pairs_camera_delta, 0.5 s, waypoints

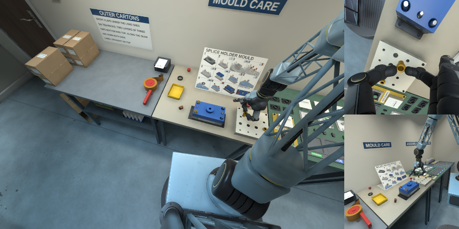R 455 -8 818, 1 51 86, -11 -85 51, 17, tips 0 -23 158, 30 105 172, 0 17 160, -30 107 171. Base. Camera 788, 0 -52 -86

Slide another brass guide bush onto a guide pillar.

position x=-93 y=-51 z=+7 rotation rx=-0.3 ry=-11.1 rz=-17.9 grip=-15 thumb thumb_x=+0 thumb_y=+14 thumb_z=-8 index index_x=+0 index_y=+3 index_z=-1 middle middle_x=+0 middle_y=-22 middle_z=-13 ring ring_x=+0 ring_y=+1 ring_z=+0 | base forward=+0 left=+0 turn_left=+0.0
